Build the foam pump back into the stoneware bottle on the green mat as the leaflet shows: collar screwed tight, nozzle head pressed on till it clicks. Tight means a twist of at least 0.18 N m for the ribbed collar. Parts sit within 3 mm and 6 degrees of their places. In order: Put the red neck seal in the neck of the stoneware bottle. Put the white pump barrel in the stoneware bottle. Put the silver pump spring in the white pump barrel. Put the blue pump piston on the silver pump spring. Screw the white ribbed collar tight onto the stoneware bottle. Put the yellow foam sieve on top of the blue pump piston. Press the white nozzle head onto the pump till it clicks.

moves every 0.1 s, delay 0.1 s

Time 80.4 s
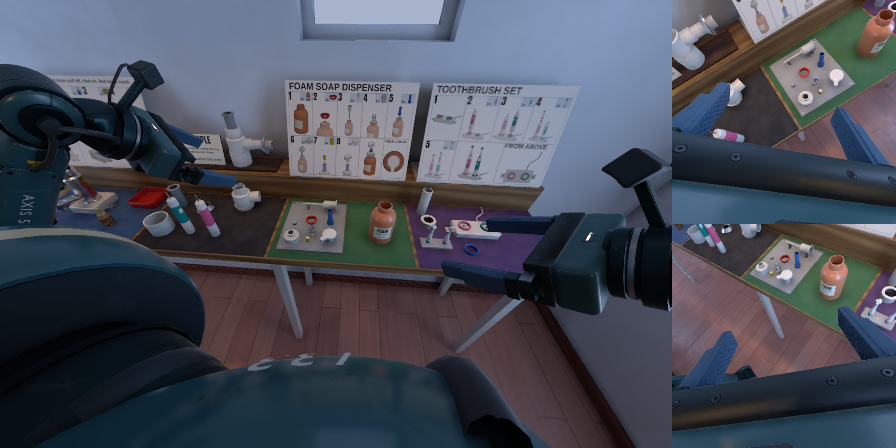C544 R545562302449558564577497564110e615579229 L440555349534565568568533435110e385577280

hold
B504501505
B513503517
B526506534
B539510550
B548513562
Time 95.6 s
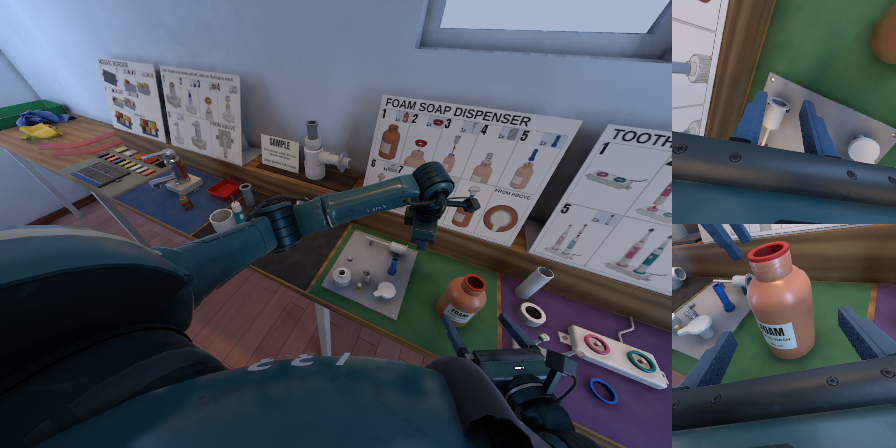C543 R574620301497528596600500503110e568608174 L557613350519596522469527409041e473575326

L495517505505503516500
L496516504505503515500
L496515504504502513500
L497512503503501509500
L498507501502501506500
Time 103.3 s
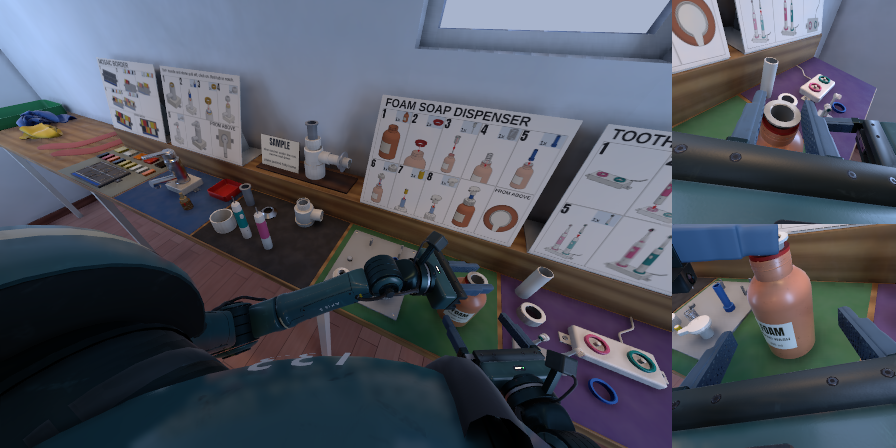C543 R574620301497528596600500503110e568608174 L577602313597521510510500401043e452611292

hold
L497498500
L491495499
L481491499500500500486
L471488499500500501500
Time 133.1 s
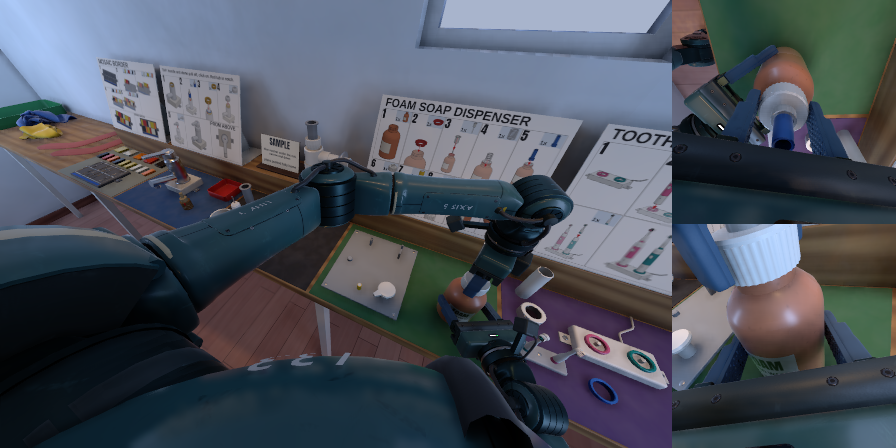C543 R573625316496527596600500504076e565614189 L573607314501600501565499576049e498553321

hold
L500500500500500500493
L500500500499507500500
L500501500500518500500
L500501500500534500500
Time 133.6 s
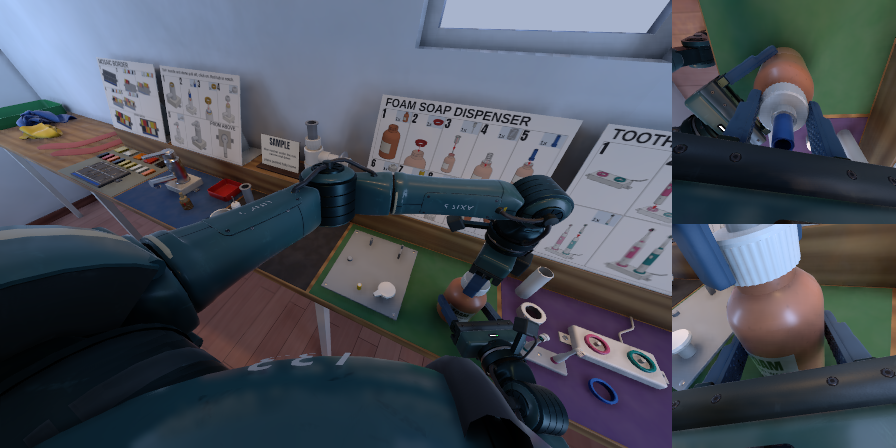C543 R573625316496527596600500504076e565614189 L573607315500600500568499573048e499553321

L500501500500549500500
L500501499500558500500
L500501499500562499500
L500501499500563499500
L500501499500562499500
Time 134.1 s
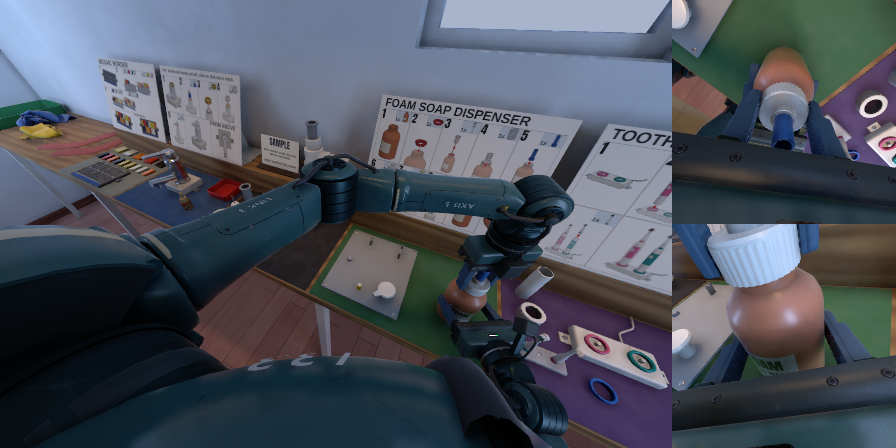C543 R573625316497527596600500504076e565614189 L574607315500600500600500497048e499551321

L500501499500562499500
L500501499500562499500
L499501500500563499500
L499501500500562499500
L499502500500562499500
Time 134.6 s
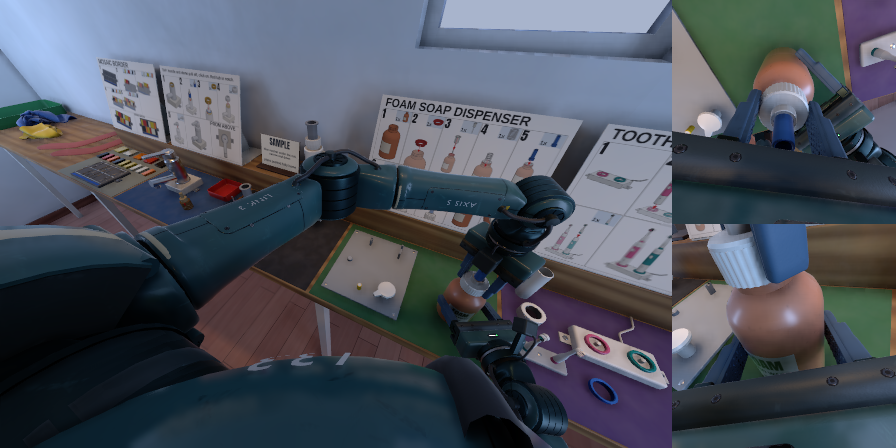C543 R573625316497527596600499504075e565614189 L574607314500600501541500409048e499549321

L499502500500562500500
L499502500500562500500
L499502500500562500500
L499502501500562500500
L499502501500562500500
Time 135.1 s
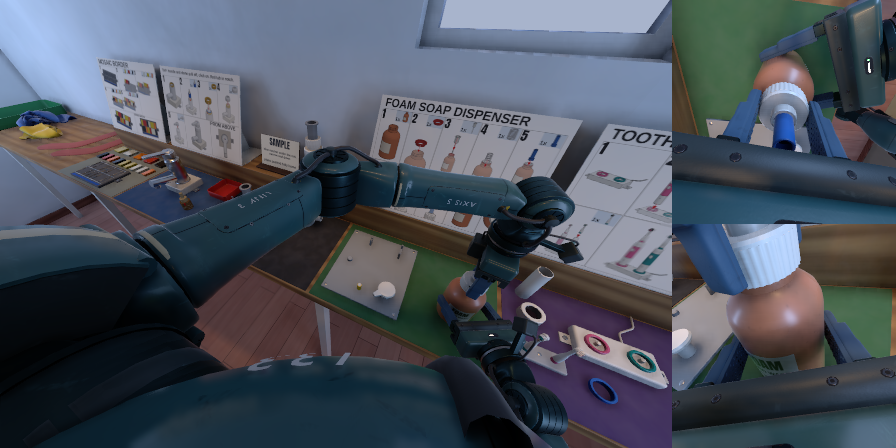C543 R573625316497527596600500504075e565614189 L574607314501600500436501423048e499548321

L499502501500562500500
L499502501500562499500
L499501501500561499500
L499501501501558499500
L500501501501552499500
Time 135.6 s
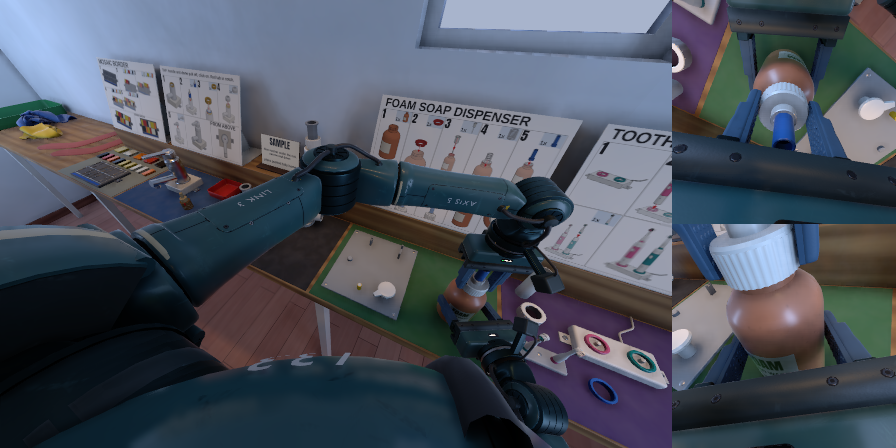C543 R573625316496527596600500504075e565614189 L573607314500600500403500522048e499547322

L500501501500543499500
L501501501500534499500
L500501501500528499500
L500501500500520500500
L500501500500510500500
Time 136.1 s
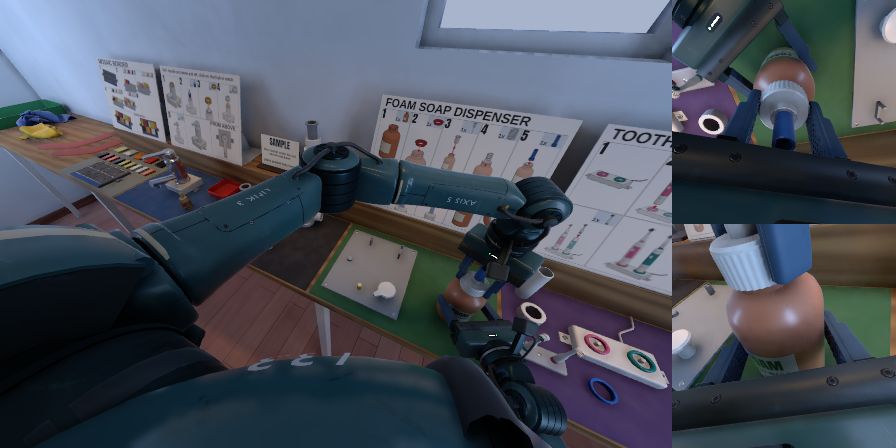C543 R573625316498527596600500503075e564615189 L574607314500600500441500581049e499546322

hold
L500501500
hold
L500501500500502500518
hold
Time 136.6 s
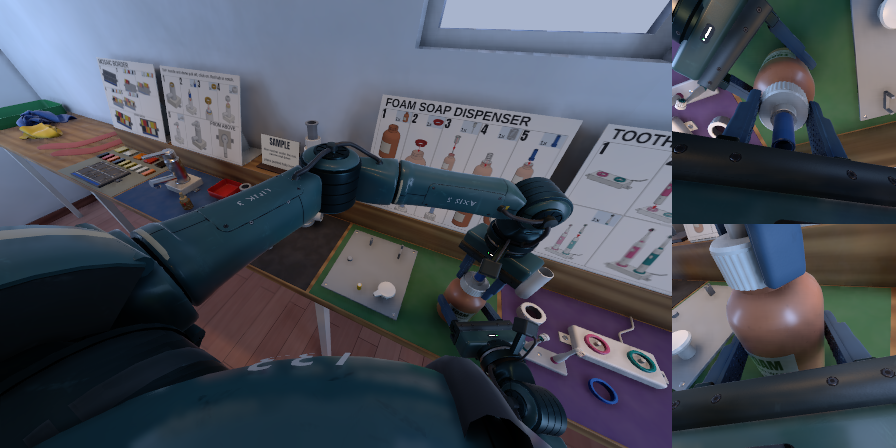C543 R573625316497527596600500503075e564615189 L574607314500600500448500585049e499546322

hold
hold
L500497500500497500500
L500492500500491500500
L500484500500482500500
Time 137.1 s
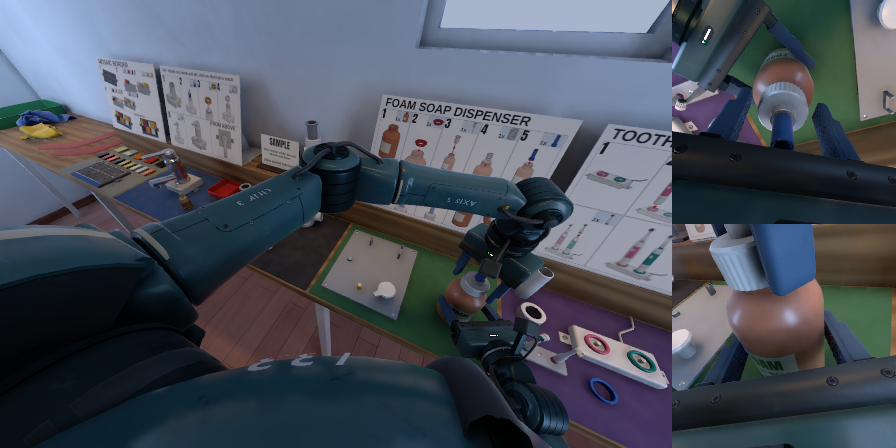C543 R573625316496527596600500504075e565614189 L573607314500600500446500584067e499546322

L500476501500474500500
L500470501500467500500
L500467500499462500500
L495472504497461499461
L487483512494462497500
